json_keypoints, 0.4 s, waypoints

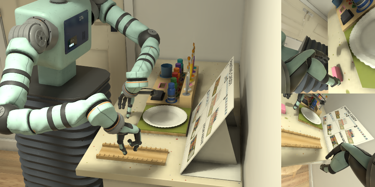R 453 -361 121, 0 0 -100, 63 77 0, 12, tips 13 22 104, 13 56 106, 5 36 62. L 302 -48 69, -17 -12 -98, 64 -77 -2, 63, tips 13 -1 105, 18 -77 105, 3 -77 105. Base. Camera 843 -1239 780, -33 84 -44, 94 35 -3
{"right": {"points": [452.6, -360.6, 240.8, 442.9, -372.8, 120.7, 462.9, -348.4, 120.8], "thumb": [12.8, 22.3, 104.5], "index": [12.6, 56.5, 105.7], "middle": [5.3, 36.4, 62.4]}, "left": {"points": [321.9, -33.8, 186.1, 328.1, -79.9, 67.9, 274.9, -16.2, 69.4], "thumb": [12.9, -1.3, 104.5], "index": [17.6, -76.6, 105.2], "middle": [3.4, -77.2, 105.3]}, "base": [0.0, 0.0, 0.000]}

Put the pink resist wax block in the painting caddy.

{"right": {"points": [452.6, -360.4, 241.2, 443.0, -372.6, 121.2, 462.9, -348.3, 121.2], "thumb": [12.9, 22.4, 104.5], "index": [12.4, 56.4, 105.6], "middle": [5.3, 36.5, 62.6]}, "left": {"points": [314.9, -43.8, 181.0, 301.8, -94.5, 65.4, 269.0, -18.3, 65.4], "thumb": [13.1, -1.9, 104.1], "index": [17.7, -76.4, 105.7], "middle": [3.4, -77.4, 105.4]}, "base": [0.0, -0.1, 0.000]}
